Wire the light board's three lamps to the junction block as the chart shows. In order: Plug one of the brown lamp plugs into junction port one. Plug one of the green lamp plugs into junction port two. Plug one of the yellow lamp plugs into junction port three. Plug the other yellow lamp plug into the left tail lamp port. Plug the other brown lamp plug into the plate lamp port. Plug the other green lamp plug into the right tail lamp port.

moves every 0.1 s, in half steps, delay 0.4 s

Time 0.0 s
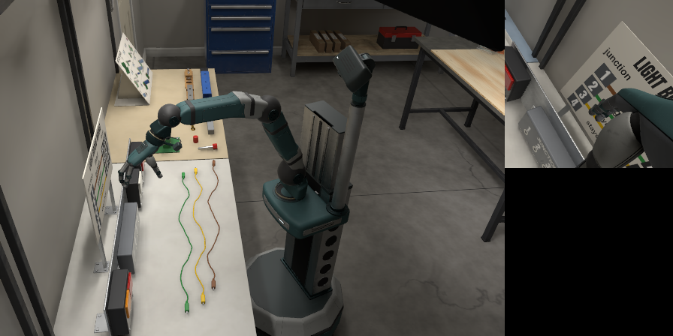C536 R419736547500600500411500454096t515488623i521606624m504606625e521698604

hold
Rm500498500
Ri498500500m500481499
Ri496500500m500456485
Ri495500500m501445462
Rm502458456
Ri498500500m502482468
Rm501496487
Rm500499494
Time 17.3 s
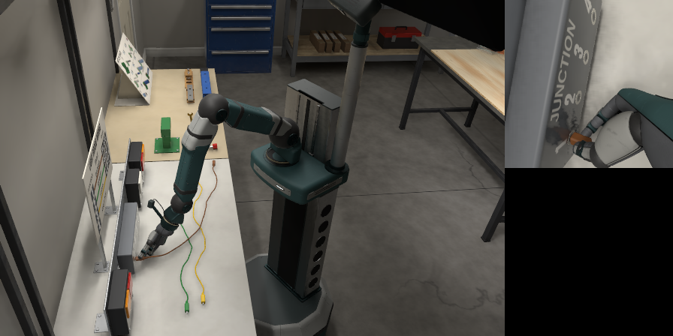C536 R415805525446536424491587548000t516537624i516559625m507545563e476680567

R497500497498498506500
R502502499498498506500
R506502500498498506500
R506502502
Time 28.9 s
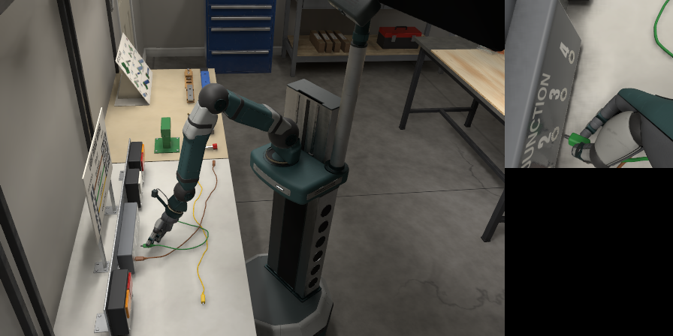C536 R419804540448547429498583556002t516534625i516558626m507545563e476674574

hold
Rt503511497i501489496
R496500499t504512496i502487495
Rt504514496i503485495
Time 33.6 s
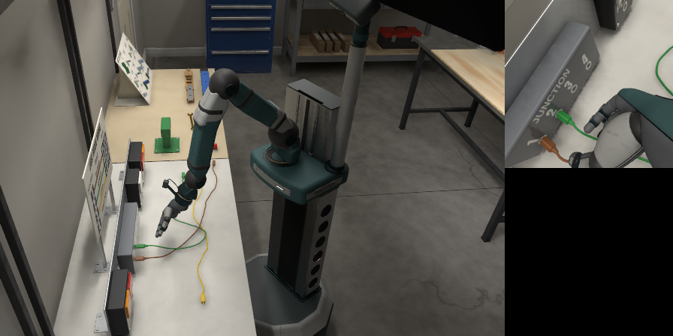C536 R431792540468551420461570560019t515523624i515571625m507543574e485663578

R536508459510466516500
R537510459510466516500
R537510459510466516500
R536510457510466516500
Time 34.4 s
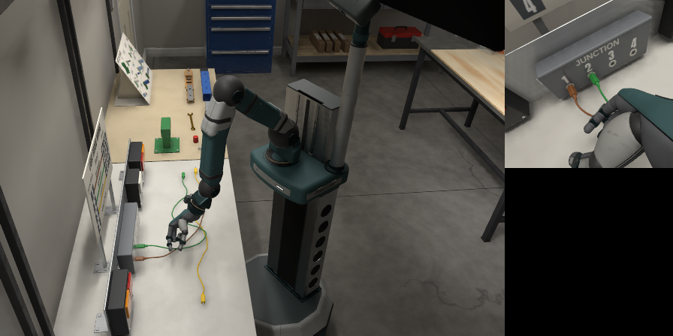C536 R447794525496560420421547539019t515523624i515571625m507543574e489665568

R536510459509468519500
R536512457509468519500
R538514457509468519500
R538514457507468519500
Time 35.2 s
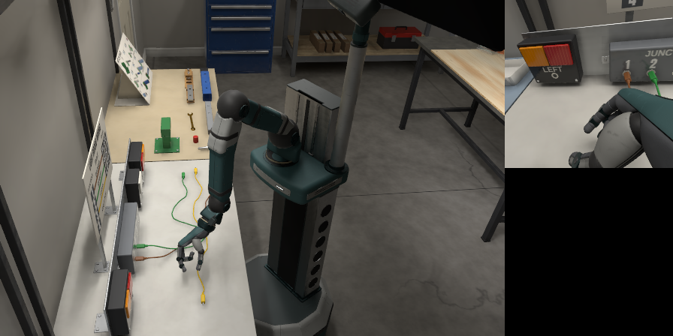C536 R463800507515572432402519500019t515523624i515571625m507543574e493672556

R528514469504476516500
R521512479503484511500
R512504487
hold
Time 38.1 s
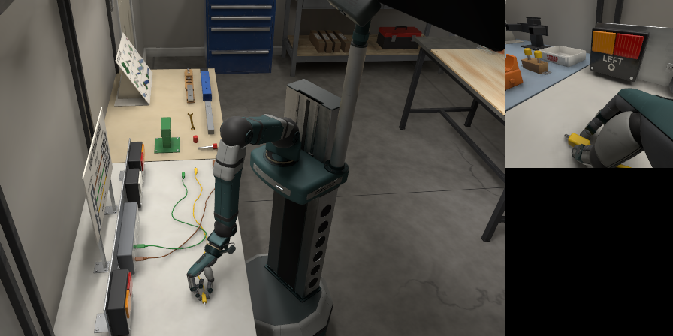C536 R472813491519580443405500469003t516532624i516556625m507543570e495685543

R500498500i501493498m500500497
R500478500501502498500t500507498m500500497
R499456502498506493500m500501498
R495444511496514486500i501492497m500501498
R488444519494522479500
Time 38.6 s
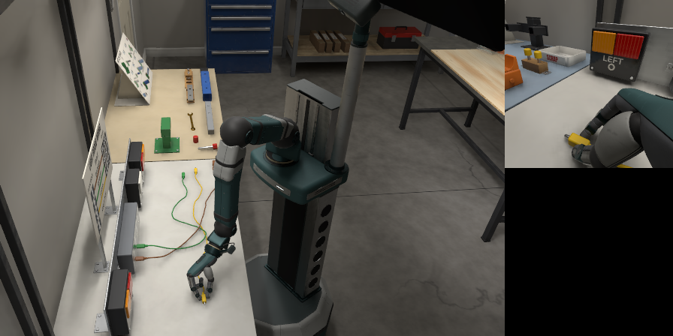C536 R472813491519580443405500469003t516532624i516557625m507544566e495685544

R480460532494528477500
R471480546494530479500t501508498
R467494555494532479500
R466500559493532481500
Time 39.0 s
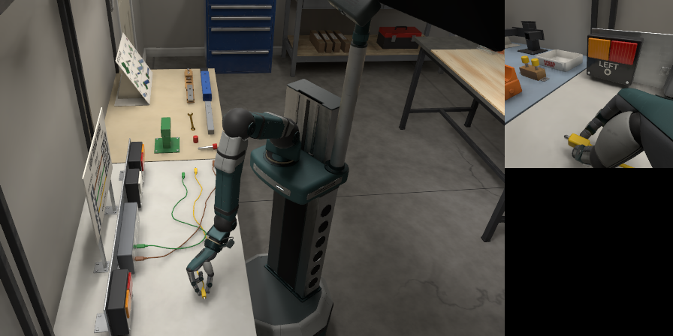C536 R471803493520577440403506476003t515532624i516557626m507545563e498675549

R466502559493532481500
R466502559493532483500
R465504560493532483500
R465502560493532483500
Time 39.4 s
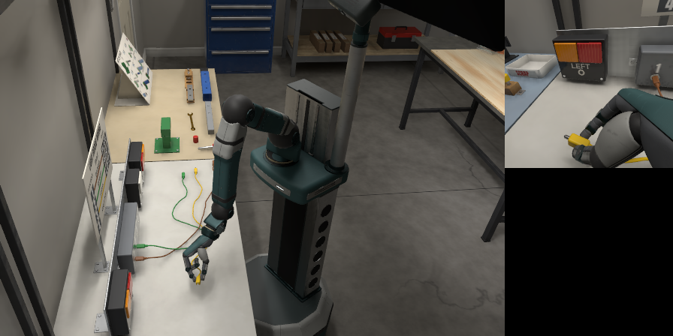C536 R465799502517571432402521497003t515532624i516557625m507545563e494671555

R466502558493534483500
R466502559493534483500
R467502559492534485500
R467502559492532485500
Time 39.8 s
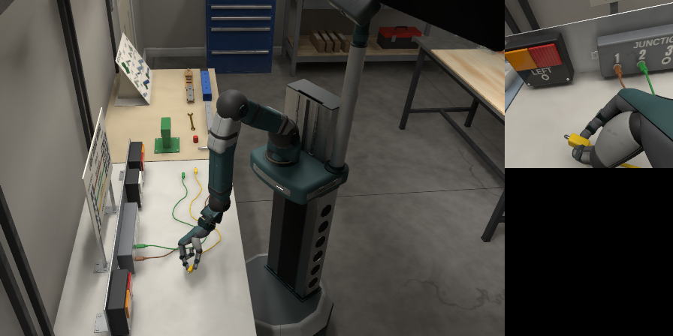C536 R458800514509565424408534518003t515532624i516557625m507545563e490670560

R466502557492534485500
R466502557491534487500
R468502557491534487500
R468502557491534487500t502508498
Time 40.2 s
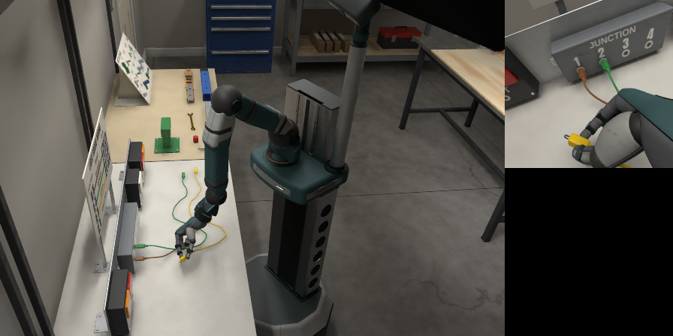C536 R451800526497560420420546537003t515532624i516557625m507545563e485670566

R468502557491534487500
R468502557491534487500t502509498i501492497
R467502555491534489500
R463502552489534488500
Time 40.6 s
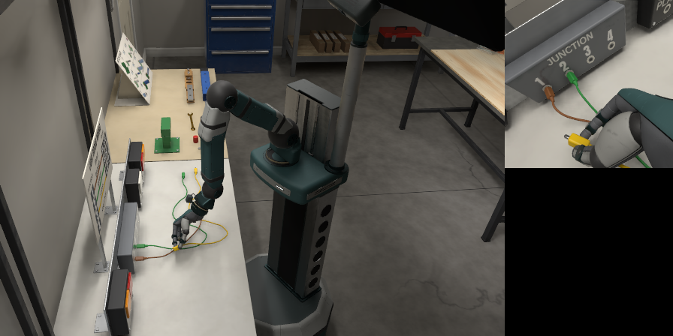C536 R444800538483555418436557552003t515532624i516557625m507545563e482669572

R461506547489534488500t502510497i502489496
R455508539490534486500t502508498i502491497
R444514525490534486500t502510497i502489496
R438518511489530488500t501508498i501491497
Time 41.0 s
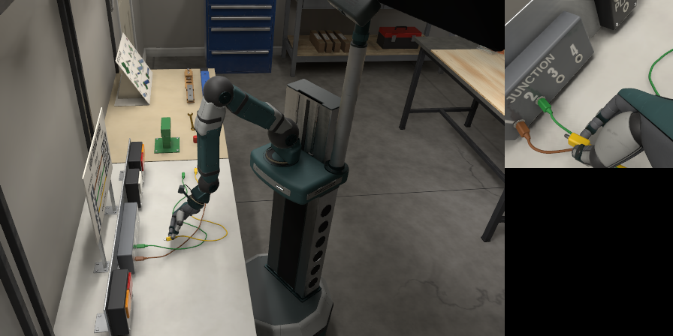C536 R437800549467551421456566561003t516533624i516557625m507545563e479669578

R445518502490524491500t501510497i501489496
R458512500494518492500t502512497i502488496
R477506501t502514496i503486495
Rt501508498i501491498m500501499
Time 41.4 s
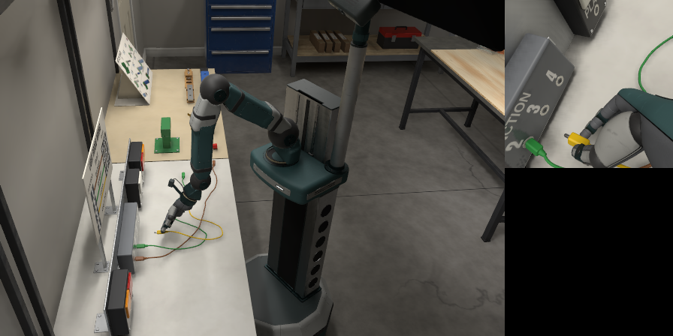C536 R426802556453548426478575563003t516533624i516557625m507545563e475671582

R499500502500500500500t501506498i501492497
hold
hold
Rt501508498
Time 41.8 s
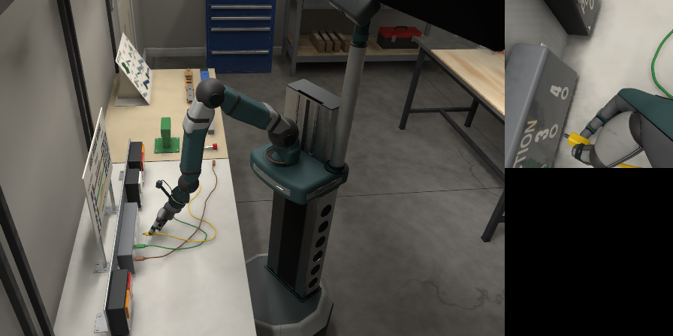C536 R419805556448548429488578561003t516533624i517557626m507545563e473673582

R498500499
R489498497
R478498496502498501500
R478498496
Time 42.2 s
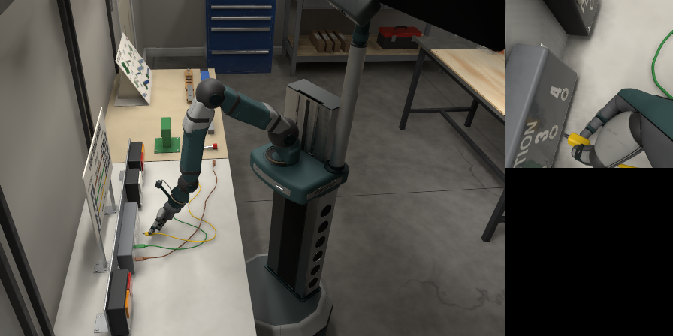C536 R419805556448548429488578561004t516532624i516557625m507546562e473673582

R484500497
R486500498
R488500498
R492498500
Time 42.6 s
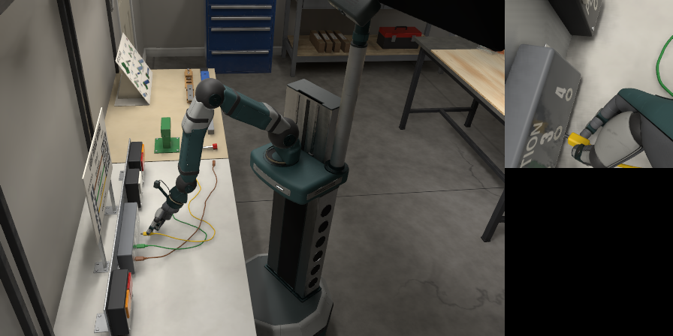C536 R416805555448548429488578562004t516532624i516557625m507546562e473674582

Rt502509497i501491497
Rt503511497i502489497
Rt503513496i502487496
Rt503517494i503482493m500499501
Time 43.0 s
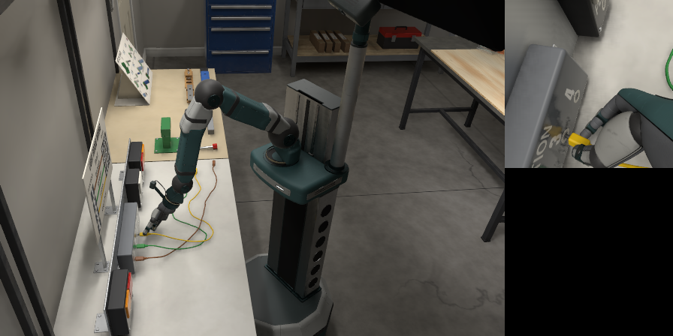C536 R414805555448548430488577562004t515533624i516557625m507546562e472674582

Rt504526489i505473487
R494500498t505528488i506471485
R487498496t504528488i506471485
R479496494
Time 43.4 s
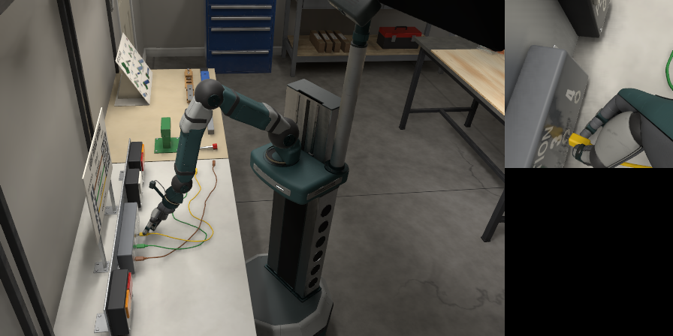C536 R414805555448548430488577562003t516533624i516557626m507546562e472674582

R474494490t505528488
R472494489
R476496491
Rt504526488i506469484
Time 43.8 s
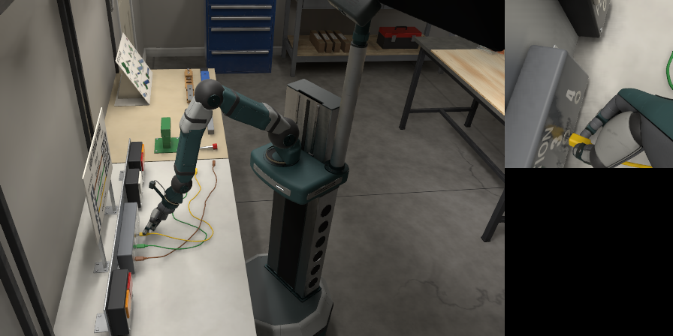C536 R413805555448549430488577562001t515534623i516557625m507545563e472675582

R480496492499498504500
hold
hold
R489496495499498504500
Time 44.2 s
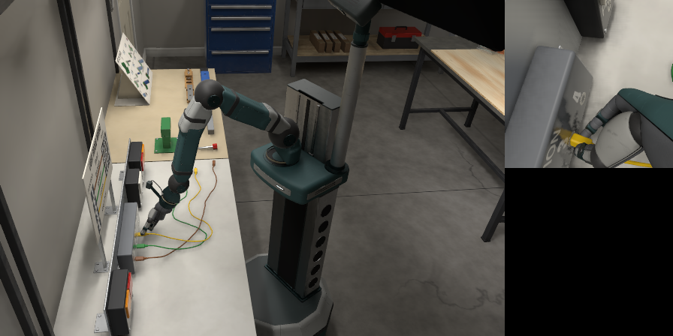C536 R411805555448549430489577563001t514535623i516558626m507545563e472675582

R495498496500496506500
R500500500500496506500
R504500501500496506500
R504500501
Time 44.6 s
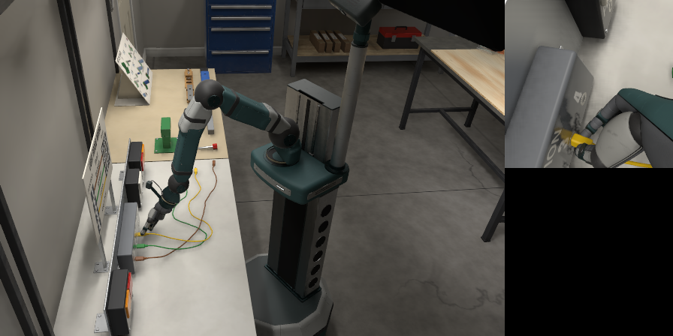C536 R411804555449549430488577563001t513536623i516558626m507545563e472675582

hold
hold
R499500498
R496500499500500500500t501521492i504476489
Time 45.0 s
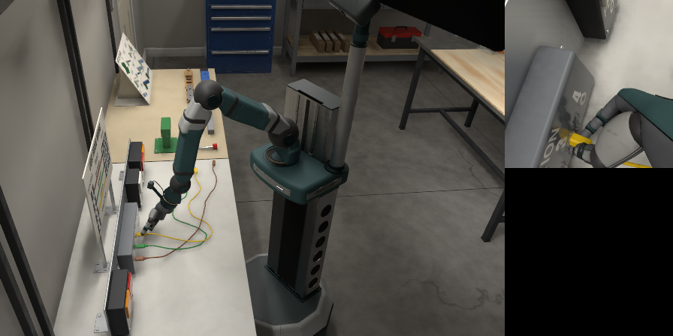C536 R412805555449548429484576563001t515535623i516557626m507545563e471675582

R494498498t500507498i501492497
R492498498t500499500i500501500
R494500498t501497500i500503500
R496500499t501495500i500504500
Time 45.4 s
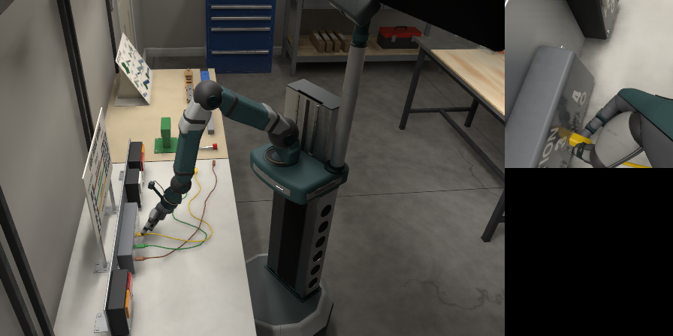C536 R412805555449548429484576563001t515535623i516557626m507545563e471675582

R500500500t501488500i499513499m500500502
Rt500490501i499511500m500499507
Rt500495501i499507500m499499505
Ri500501500m499500506
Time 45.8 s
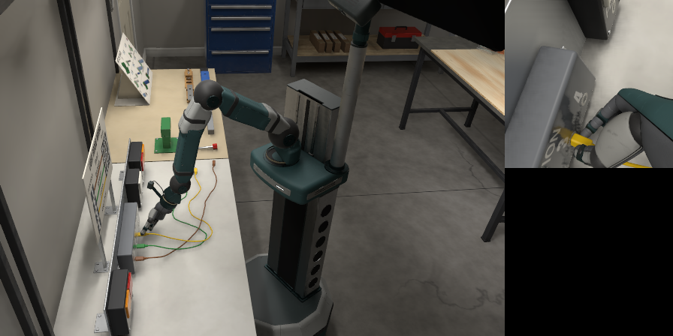C536 R411805555449548429484576563005t514532623i516560626m507545563e471675582

R504498501m499500505
R517488513m500500505
R530478526502500501500m500500502
R537468522509488505500m500500502
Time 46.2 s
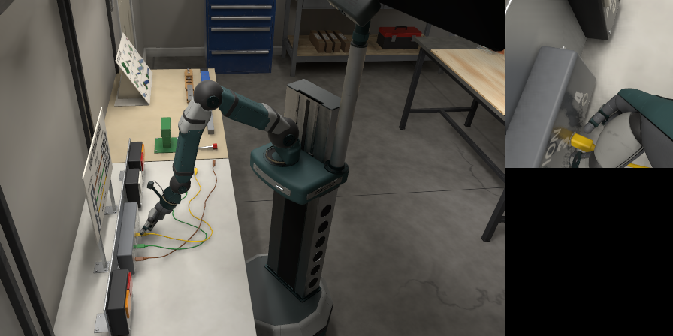C536 R411805555449548429484576563020t515523624i515571626m506544569e471675582

R541462510514476508500m500500501
R540462500517470512500
R538464499517468512500
R536470507519468512500
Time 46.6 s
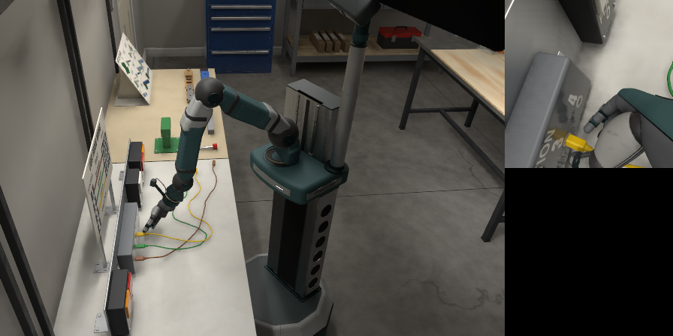C536 R415802558449548429483575564019t515523624i515571625m506543573e474670585

R533474514522468511500
R528480525522470511500
R522484536523472513500
R518492549525474514500
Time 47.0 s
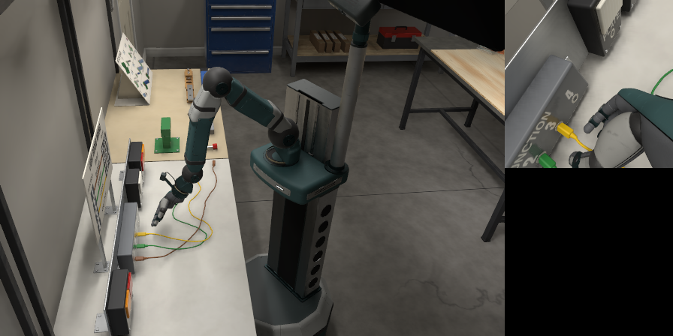C536 R424794559461554425462564566018t515523624i515571625m506543574e481663587

R514498558528476513500
R509500566528478513500
R508502571529478513500
R505504573530480511500
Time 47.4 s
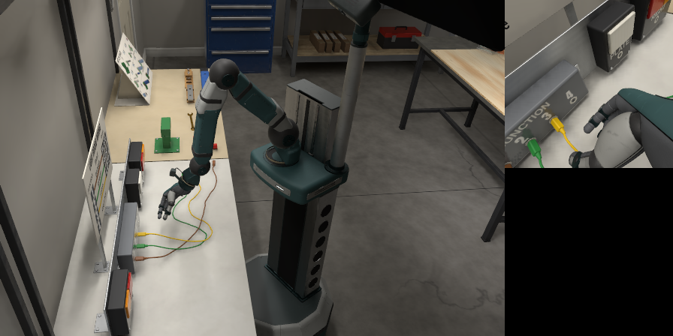C536 R430790565472564428442549566018t515523624i515571625m506543574e484659592

R501504573531480509500
R499504573533480508500
R499504573533480508500
R500504575534480506500
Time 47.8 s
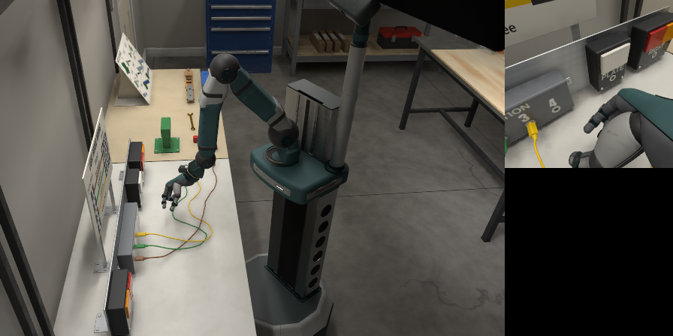C536 R433791580477576439428529563018t515523624i515571625m506543574e483658599

R500504575534482506500
R502504576534482504500
R504504576535482502500
R504504576535482502500
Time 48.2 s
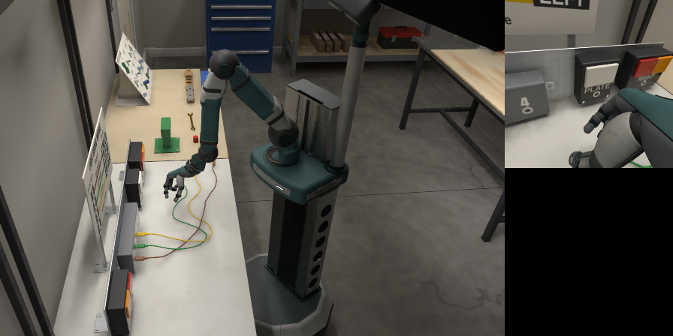C536 R433792595480587455418510556018t515523624i515571625m506543574e483658607

R508504576535482500500
R510506576535482500500
R513506575534484498500
R515506574535484496500
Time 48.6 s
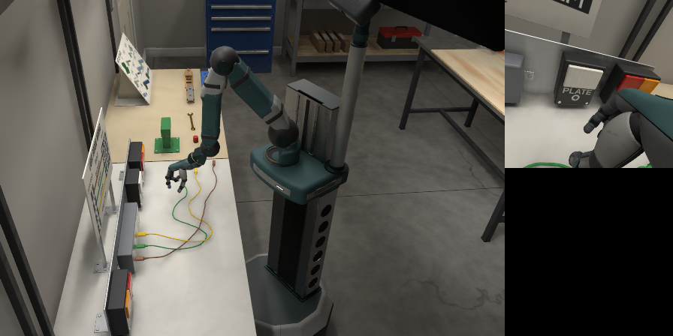C536 R434793612483595476411495545018t515523624i515571625m506543574e483658614

R515506574535484496500
R518508570535484496500
R521510569535482494500
R524512566536482492500
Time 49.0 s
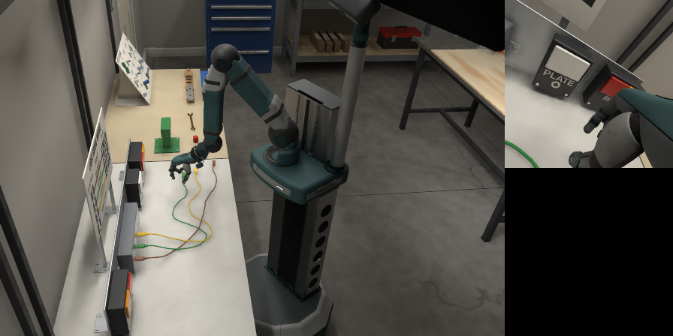C536 R436794628486599498406487530018t515523624i515571625m506543574e483659622

R524514564534484491500
R526518560534484491500
R525524556535482490500
R524530551533482489500
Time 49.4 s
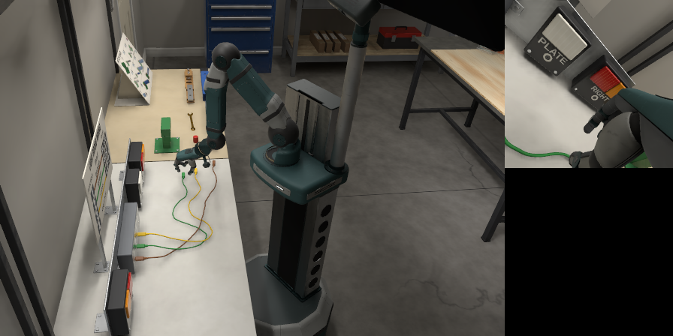C536 R440796643488597522402485514018t515523624i515571625m506543574e483661629

R521532548531484488500
R516526538524488491500
R511518526517490493500
R506508514
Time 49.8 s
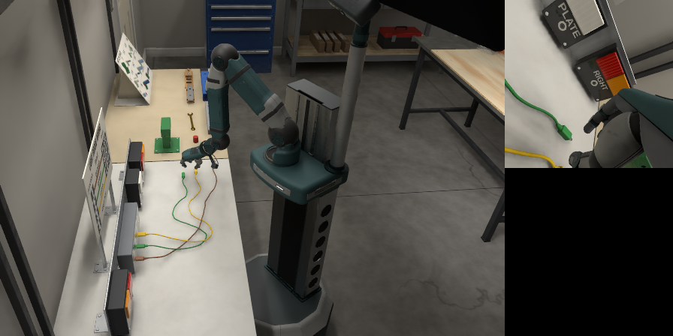C536 R446800656491589544400491498018t515523624i515571625m506543574e480667637

hold
R501500502502500501500
hold
R500500500500500500500
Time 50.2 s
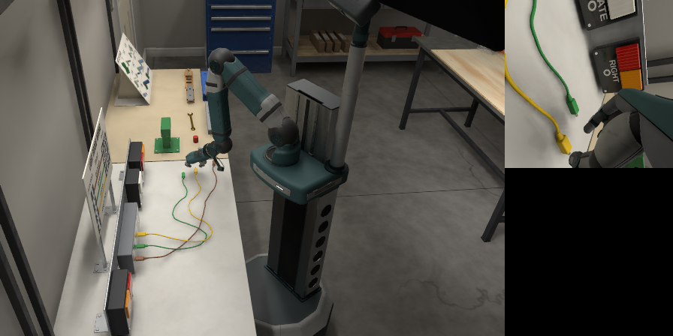C536 R449805663492582557401498488018t515523624i515571625m506543574e478672641

R500502500t500504500i500495500
R500516500i500496499
R499530498i500496500
R499536498502498501500t500504499i500496499
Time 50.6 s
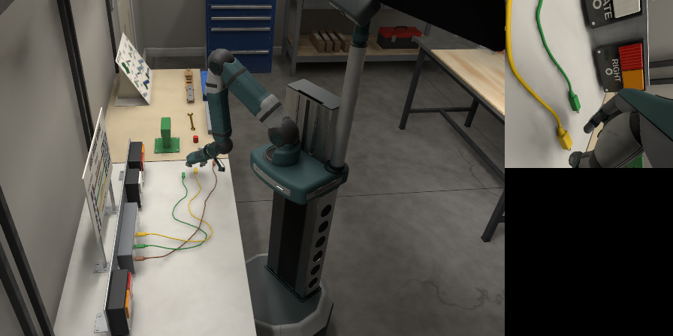C536 R449805664492581558401498488018t515523624i515571625m506543574e478672642

R499532498t500501500i499499500
R501520498t500504499i500497499
Rt500498500i500502500
Rt501503500i500497500m500500499
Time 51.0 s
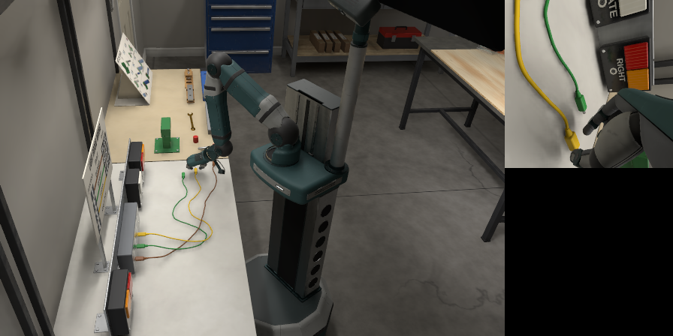C536 R449810663491581558401498488012t515528624i516566625m506543574e475678643

Rt502506499i501494499m500500497
Rt502510498i501490498
Rt502511497i502489497m500500497
Rt501506498i501494498m500500497
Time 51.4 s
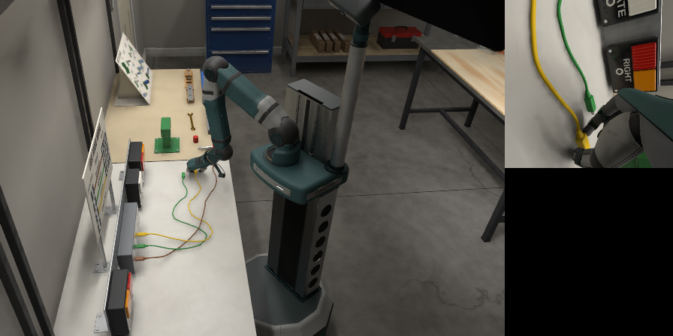C536 R449813663491581558401498487010t514529624i515565625m506543574e473681644

Rt501502500i500498500m500500497
Rt501503500i500497500m500500497
Rt501501500i500499500m500500497
R500496500t501504499i500497499m500500497
